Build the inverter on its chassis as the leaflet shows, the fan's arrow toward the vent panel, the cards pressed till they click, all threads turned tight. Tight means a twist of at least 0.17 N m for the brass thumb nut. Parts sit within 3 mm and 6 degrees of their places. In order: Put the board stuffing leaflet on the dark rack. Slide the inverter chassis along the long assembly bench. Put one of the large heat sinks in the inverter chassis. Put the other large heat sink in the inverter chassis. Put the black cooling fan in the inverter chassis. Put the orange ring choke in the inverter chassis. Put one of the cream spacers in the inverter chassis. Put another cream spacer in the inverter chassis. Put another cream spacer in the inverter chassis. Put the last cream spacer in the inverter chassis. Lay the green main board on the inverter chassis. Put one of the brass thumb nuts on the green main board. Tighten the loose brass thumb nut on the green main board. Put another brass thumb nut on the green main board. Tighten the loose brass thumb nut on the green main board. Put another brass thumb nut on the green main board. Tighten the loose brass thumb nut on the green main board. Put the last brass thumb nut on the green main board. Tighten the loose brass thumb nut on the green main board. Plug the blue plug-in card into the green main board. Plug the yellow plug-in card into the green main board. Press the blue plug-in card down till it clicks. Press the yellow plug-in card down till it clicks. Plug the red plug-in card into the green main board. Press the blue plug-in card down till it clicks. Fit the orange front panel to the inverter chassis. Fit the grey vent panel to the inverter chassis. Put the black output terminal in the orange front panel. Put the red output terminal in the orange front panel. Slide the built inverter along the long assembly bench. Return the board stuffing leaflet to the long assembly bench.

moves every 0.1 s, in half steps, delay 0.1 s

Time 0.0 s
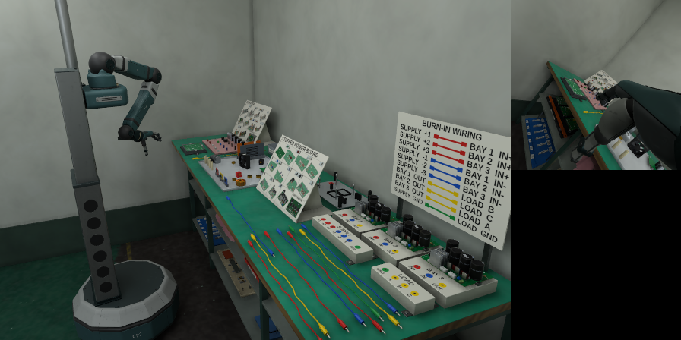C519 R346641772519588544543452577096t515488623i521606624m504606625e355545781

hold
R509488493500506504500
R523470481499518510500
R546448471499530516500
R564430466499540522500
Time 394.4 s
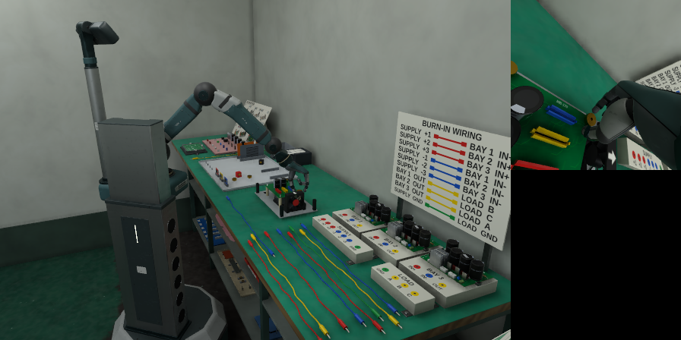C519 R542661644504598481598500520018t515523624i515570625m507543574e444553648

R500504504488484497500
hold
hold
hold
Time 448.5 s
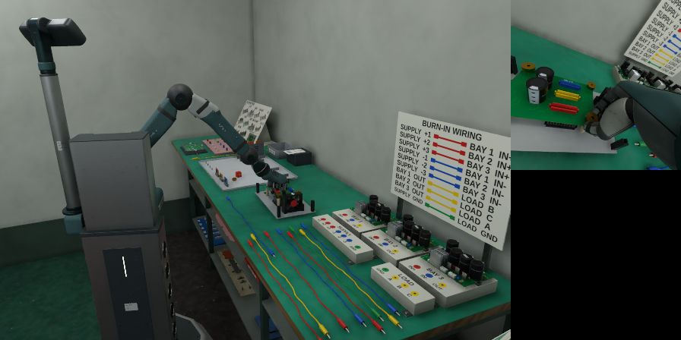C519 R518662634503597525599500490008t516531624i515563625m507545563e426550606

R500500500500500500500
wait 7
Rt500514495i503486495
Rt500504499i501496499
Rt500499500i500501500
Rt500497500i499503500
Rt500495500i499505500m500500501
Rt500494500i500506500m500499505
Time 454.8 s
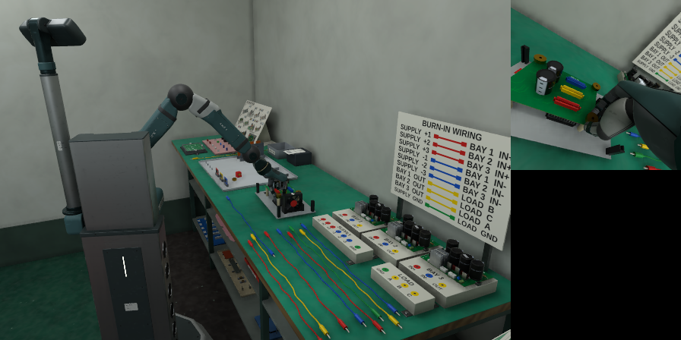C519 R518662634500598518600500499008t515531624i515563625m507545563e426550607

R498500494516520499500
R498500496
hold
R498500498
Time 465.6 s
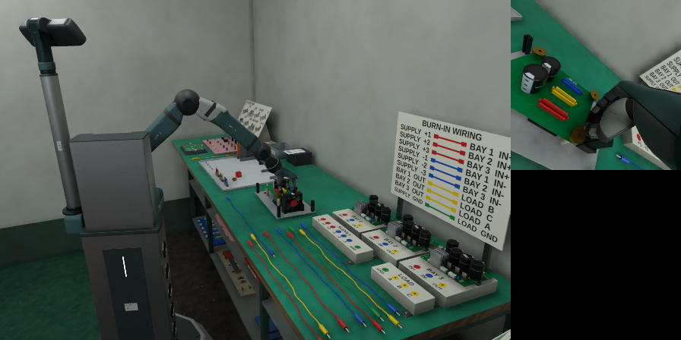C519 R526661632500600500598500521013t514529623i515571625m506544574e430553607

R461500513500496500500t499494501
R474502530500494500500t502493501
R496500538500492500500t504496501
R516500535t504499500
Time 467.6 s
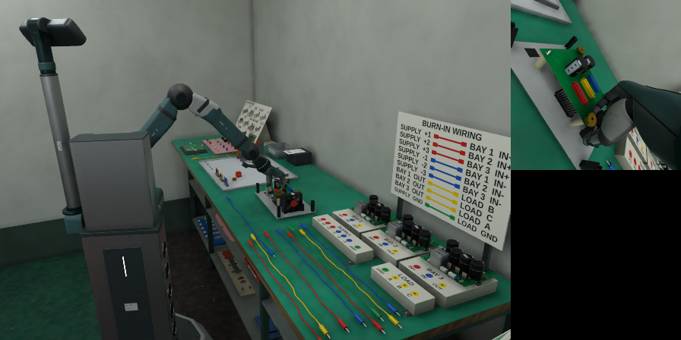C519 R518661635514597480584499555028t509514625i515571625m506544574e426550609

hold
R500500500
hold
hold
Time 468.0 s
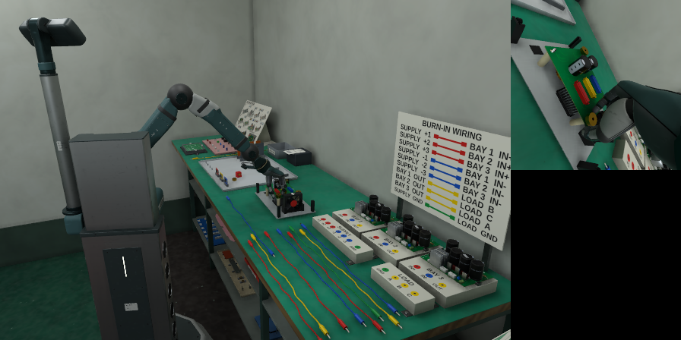C519 R518661635514597480583499555020t515522625i515571625m506544574e426550609

Rt500506500i500495500
hold
Rt500506500i500495500
Rt500506500i500495500
Rt500505500i500495500
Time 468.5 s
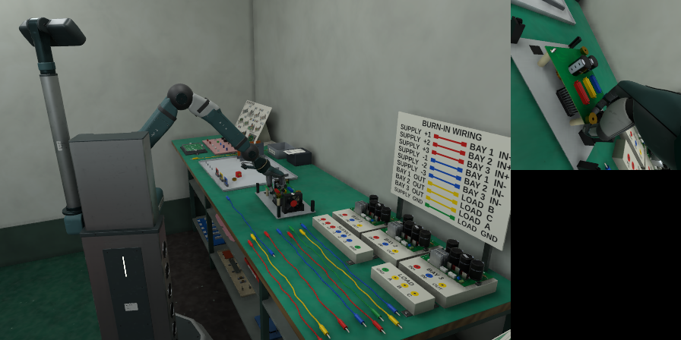C519 R518662635514597480583499555011t515528625i515566625m506544574e426550609

Rt500502500i500499500
Rt501510497i501491497m500500499
Rt502519493i503482493m500500497
Rt502526490i504476490
Ri504477491m500500497
Ri504477491m500500497
Rm500500497
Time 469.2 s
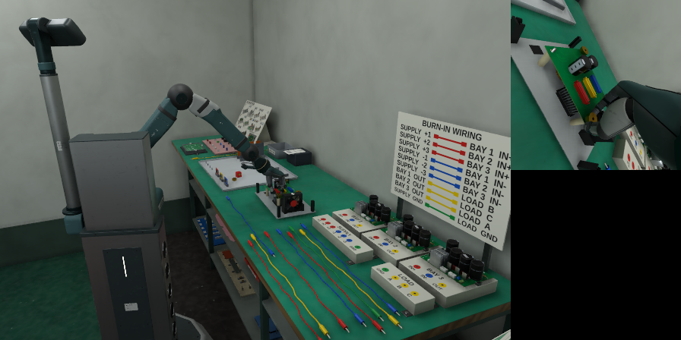C519 R518662635514597480583499555007t515531624i515563625m507544571e426550609

Rm500500497
R500498500500502502500
R500498498506510504500m500500497
R502498498514520507500
R502498496517526509500
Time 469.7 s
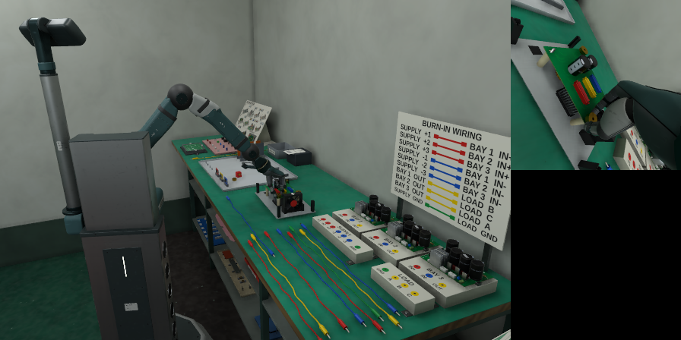C519 R518662635511598482586500551007t514531624i515563625m507544567e426550609

R502498496517526509500t504525491m500500497
R502498494518526507500
R502498494518528507500
R502498494520528507500
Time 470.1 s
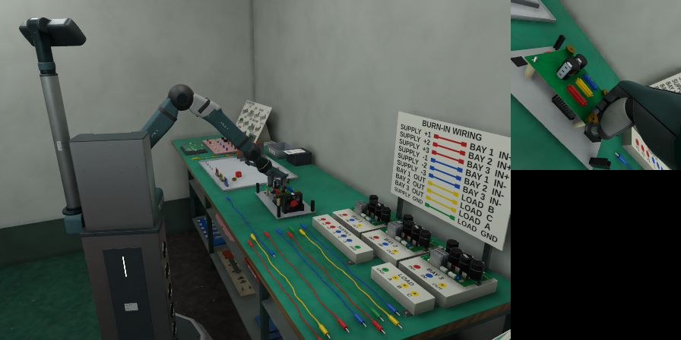C519 R518662635504600492593499536007t512531624i515563625m507544564e427550608

R501498492520528505500
R501500490520528503500t509525490m500501499
R501500490520528503500
R501500490520528503500
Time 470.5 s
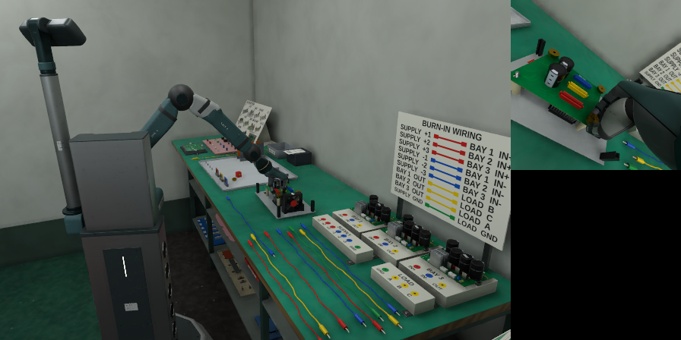C519 R518662635500600506599499516007t510532624i515563625m507544563e427550608

R499500490520528501500
R499500490520526499500t511525491
R499500490518524499500
R499500492512516501500
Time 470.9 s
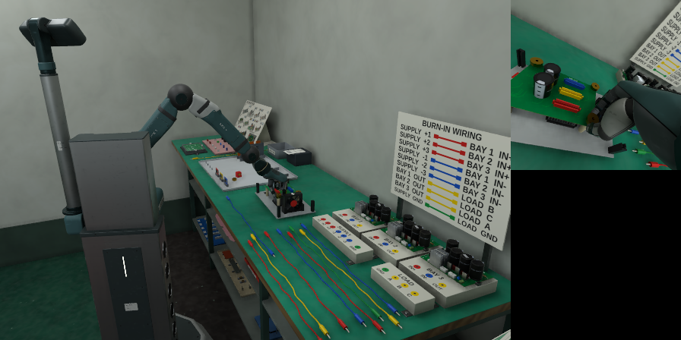C519 R518662634501598520600499497007t510531624i515563625m507545562e426550607

R499500492
hold
R498500494t513525491
R500500500500500500500
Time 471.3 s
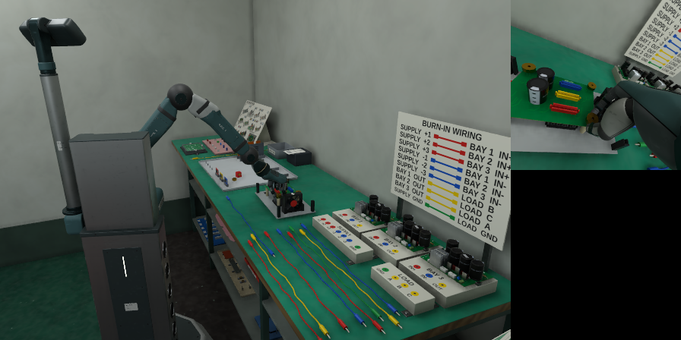C519 R518662634503597525600500490008t510531624i515563625m507545562e426550607

hold
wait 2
R500500500500500500500
hold
Rt514526491i504478492
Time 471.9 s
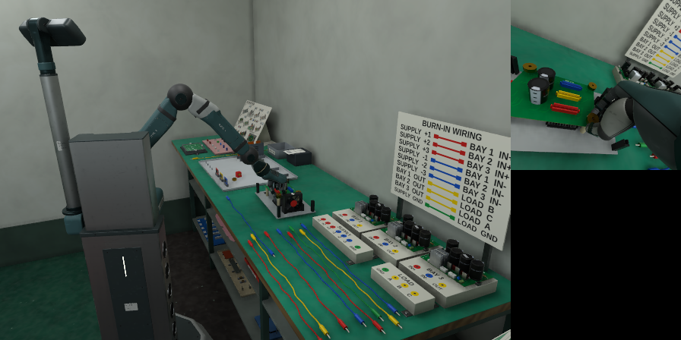C519 R518662635503597525600500491008t511531624i516563625m507545562e426550607

hold
Rt513525491i503479492
Rt506512497i500489497
Rt499499500i499500500
Rt499497500i500502500
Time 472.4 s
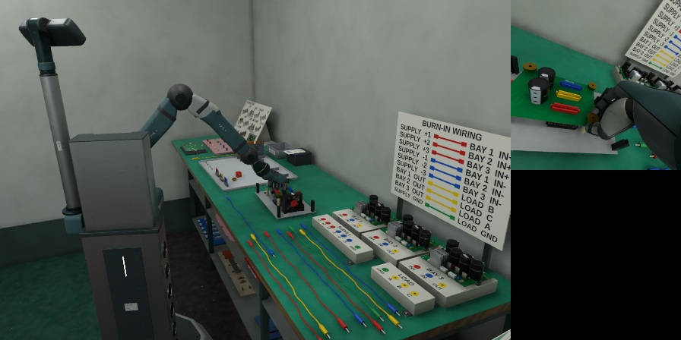C519 R518661635503597525600500491008t511531624i515564625m507545562e426550607

Rt500496500i500504500
Rt503492500i500507500m500499503
Rt504493500i500507500m500498507
R500500498t504496500i500502500m500499508
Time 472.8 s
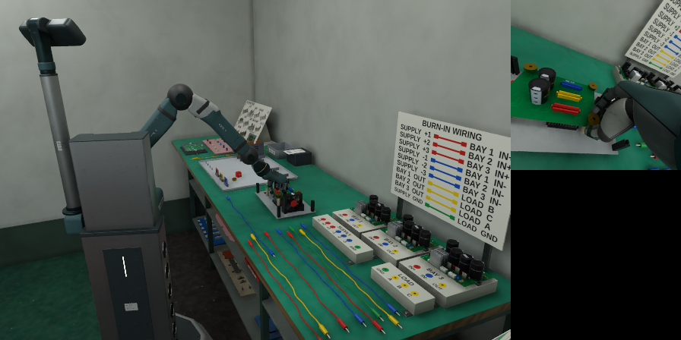C519 R518662635503597525600500491017t511525624i515569625m507544564e426550607

Rm499499507
Rm499500505
Rt501501500m500500504
hold
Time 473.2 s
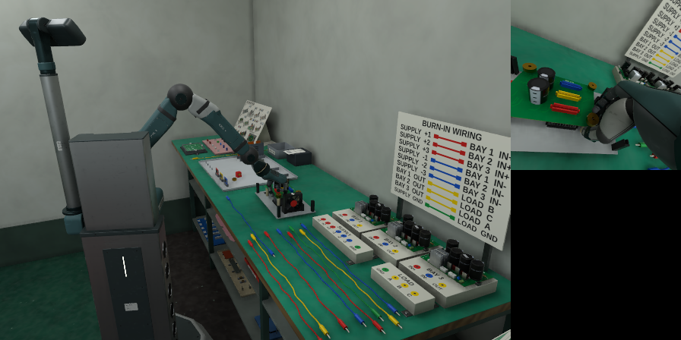C519 R518662634503597525600500491019t514522624i515570625m506543572e426550607

hold
R500496500486482501500
R500492500472464500500
R500494504466456498500
R500498506466454496500
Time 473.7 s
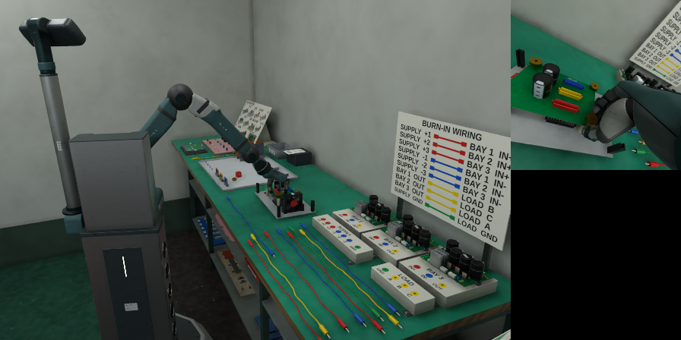C519 R518661634500599515600500503018t515523624i516570625m507543574e426550607

R497500508466452492500
R497500508467452490500
R495500508469452488500
R496500506471458486500
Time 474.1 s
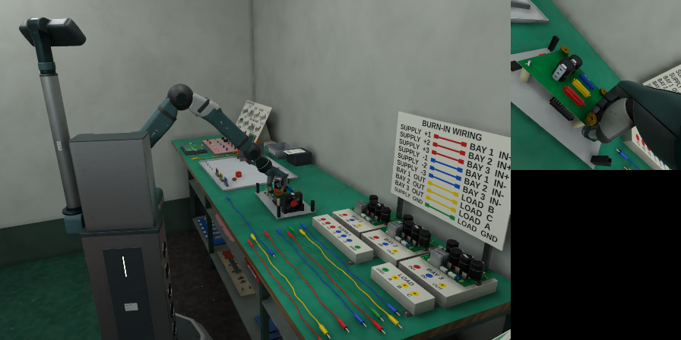C519 R518661634504600491593499537018t515523624i516570625m507543574e426550608

R498502504483474489500
R498506502
hold
hold
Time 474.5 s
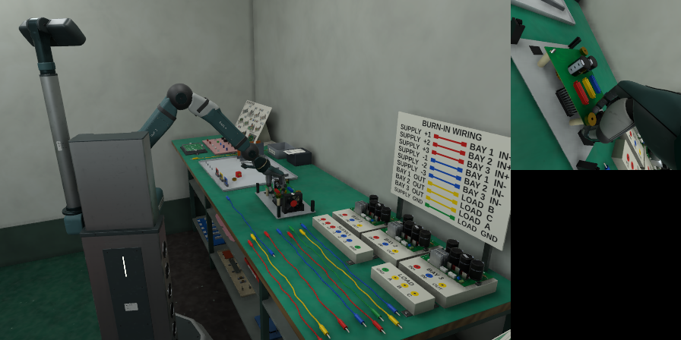C519 R518661635514597480583499555018t515523624i516570625m507543574e426550609

R500500500500500500500
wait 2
Rt500505500i499495500
hold
Ri500495500
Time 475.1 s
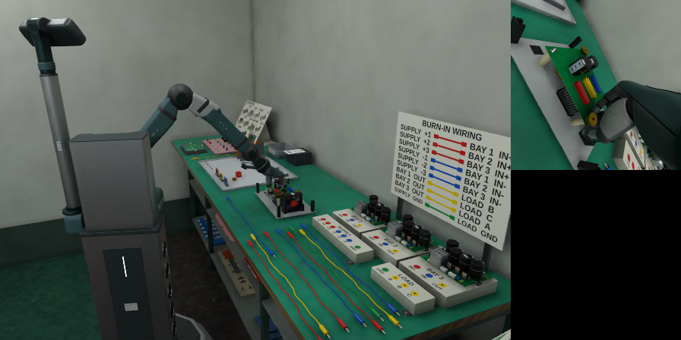C519 R518662635514597480583499555017t515524624i515569625m507543574e426550609

Rt500504500i501494500
Rt500504500i500499500
Rt500501500
Rt500508498i501490497m500500499
Rt501516495i503480494m500500497
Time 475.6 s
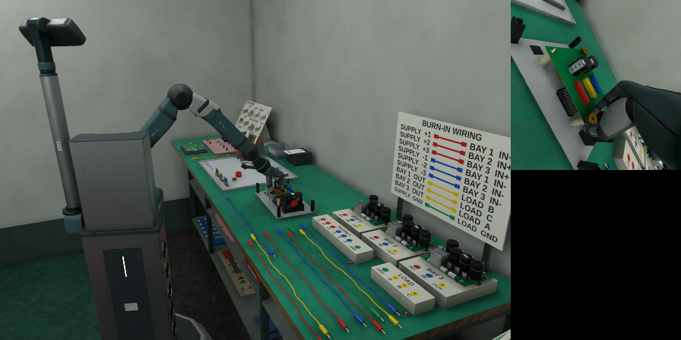C519 R518662635514597480583499555009t515530624i515564625m507543572e426550609

Rt501513496i503484495
Rt501510497i502487496m500500497
Rm500500497
Rt500511497i502486496m500500497
Rt500514496i502484495m500500497
Rt500511497i502487496m500500497
Rt501514496i503484495m500500497
R500498500504506502500t501517495i503481494m500500497
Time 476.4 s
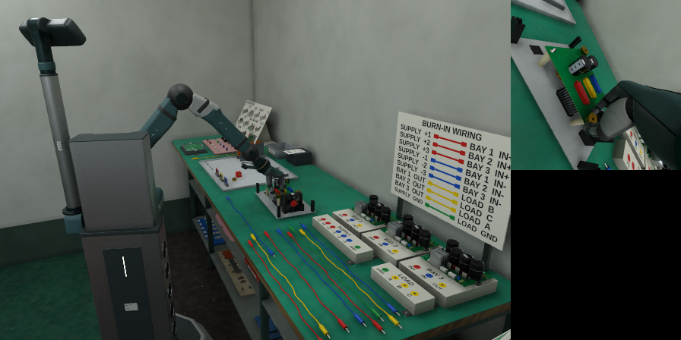C519 R518662635514597480583499555009t516530624i515564625m507544567e426550609

R500498498510516507500t501520493i504478492m500500497
R502498496515522509500t501518494i503480493
R502498496517526509500t501514496i503483495m500501498
R500498496517526509500t501516495i503482494
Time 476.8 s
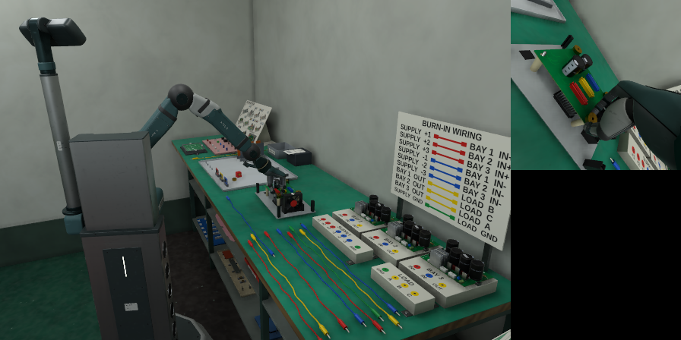C519 R518662635506599488591499542008t515530624i515563625m507544564e426550609

R500498496518526507500
R500498496518528505500t503519494i503479492
R500500494520528505500t505521493i503477491
R500500494520528505500t506522492i503475490
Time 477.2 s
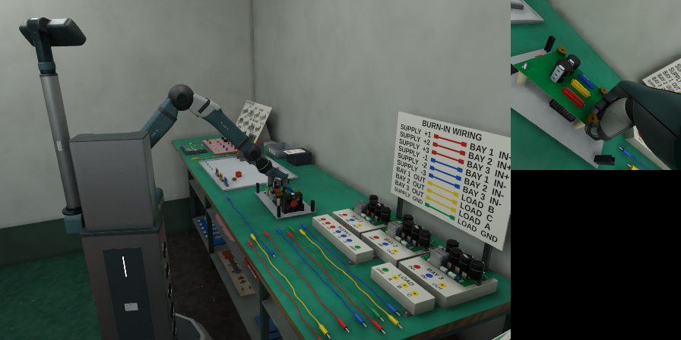C519 R518662635501600499597499526008t512531624i517563625m507545563e427550608

R500498494520528503500i502476490
R498500494520528503500t507522492
R498500494520526501500
R496500494518526501500
